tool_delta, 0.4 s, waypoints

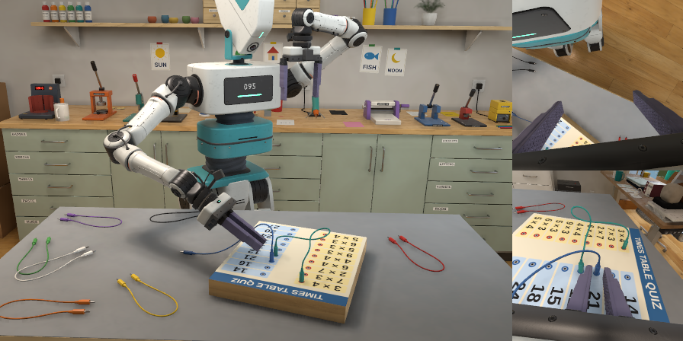R 12 563 1132, 79 54 -29, -34 -1 -94, 20. L 156 247 1650, 0 100 0, 85 0 53, 128. Base. Camera 660, 0 30 95, 100 -1 0

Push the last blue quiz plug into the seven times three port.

R530495435500466497507 L500500500 B500500500
